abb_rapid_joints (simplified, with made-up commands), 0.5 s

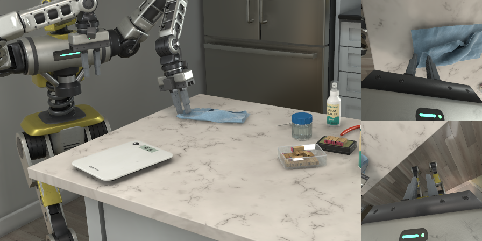R joints 116 18 -81 100 -62 101 -93, 341 -14 1093, 0 0 -100, 0 -100 0, 23. L joints -29 147 18 124 106 -45 173, 405 257 936, 23 11 -97, 88 40 25, 23. Torso joints 354. Camera 2022 -611 1523, -84 44 -32, 48 87 -5
T_ROB_R: MoveAbsJ [115.9,17.6,-81.2,100.0,-62.2,101.0,-92.9], v10, fine, tool0;
T_ROB_R: g_MoveTo 23.1;
T_ROB_L: MoveAbsJ [-28.7,146.5,18.5,124.4,105.6,-44.9,172.8], v10, fine, tool0;
T_ROB_L: g_MoveTo 22.8;
Set_torso [354.3];

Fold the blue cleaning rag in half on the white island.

T_ROB_R: MoveAbsJ [114.8,14.4,-80.4,98.4,-66.7,97.5,-98.4], v80, fine, tool0;
T_ROB_L: MoveAbsJ [-27.6,141.1,22.2,123.4,106.8,-51.5,166.2], v50, fine, tool0;
